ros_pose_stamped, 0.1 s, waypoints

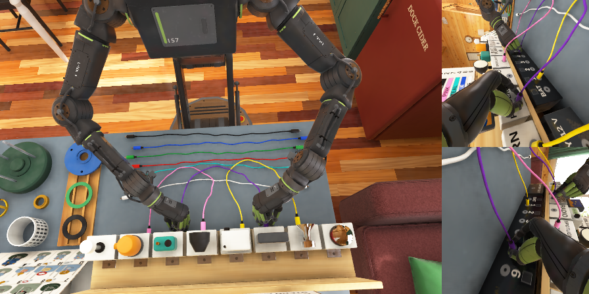R 617 -78 42, 72 0 -69, -1 100 0, 7, tips 15 31 124, 16 61 126, 6 45 63, -10 43 56, -22 42 51. L 617 195 151, 70 -1 -72, 1 100 1, 6, tips 16 -33 124, 18 -63 125, 7 -45 62, -10 -43 56, -22 -42 51. Base. Camera 705 96 988, -37 -2 -93, 5 100 -4
right_pose: {position: {x: 0.6169, y: -0.0781, z: 0.0421}, orientation: {x: -0.003, y: 0.920, z: 0.001, w: 0.392}}
right_gripper: {position: 0.0069}
right_thumb: {thumb_x: 0.0149, thumb_y: 0.0310, thumb_z: 0.1241}
right_index: {index_x: 0.0160, index_y: 0.0611, index_z: 0.1257}
right_middle: {middle_x: 0.0064, middle_y: 0.0447, middle_z: 0.0630}
right_ring: {ring_x: -0.0100, ring_y: 0.0430, ring_z: 0.0564}
right_little: {little_x: -0.0220, little_y: 0.0419, little_z: 0.0512}
left_pose: {position: {x: 0.6168, y: 0.1954, z: 0.1512}, orientation: {x: 0.007, y: 0.927, z: 0.000, w: 0.375}}
left_gripper: {position: 0.0063}
left_thumb: {thumb_x: 0.0159, thumb_y: -0.0327, thumb_z: 0.1239}
left_index: {index_x: 0.0179, index_y: -0.0625, index_z: 0.1253}
left_middle: {middle_x: 0.0068, middle_y: -0.0453, middle_z: 0.0623}
left_ring: {ring_x: -0.0098, ring_y: -0.0428, ring_z: 0.0562}
left_little: {little_x: -0.0223, little_y: -0.0417, little_z: 0.0507}
base: {forward: 0.0000, left: 0.0000, turn_left: 0.000}

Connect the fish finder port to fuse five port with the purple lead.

right_pose: {position: {x: 0.6166, y: -0.0782, z: 0.0423}, orientation: {x: -0.003, y: 0.921, z: -0.006, w: 0.391}}
right_gripper: {position: 0.0140}
right_thumb: {thumb_x: 0.0146, thumb_y: 0.0263, thumb_z: 0.1241}
right_index: {index_x: 0.0150, index_y: 0.0669, index_z: 0.1258}
right_middle: {middle_x: 0.0064, middle_y: 0.0447, middle_z: 0.0664}
right_ring: {ring_x: -0.0100, ring_y: 0.0416, ring_z: 0.0593}
right_little: {little_x: -0.0215, little_y: 0.0404, little_z: 0.0537}
left_pose: {position: {x: 0.6164, y: 0.1954, z: 0.1515}, orientation: {x: 0.007, y: 0.927, z: 0.000, w: 0.376}}
left_gripper: {position: 0.0139}
left_thumb: {thumb_x: 0.0149, thumb_y: -0.0264, thumb_z: 0.1244}
left_index: {index_x: 0.0155, index_y: -0.0670, index_z: 0.1257}
left_middle: {middle_x: 0.0068, middle_y: -0.0444, middle_z: 0.0677}
left_ring: {ring_x: -0.0098, ring_y: -0.0414, ring_z: 0.0601}
left_little: {little_x: -0.0213, little_y: -0.0407, little_z: 0.0541}
base: {forward: -0.0004, left: 0.0001, turn_left: 0.000}
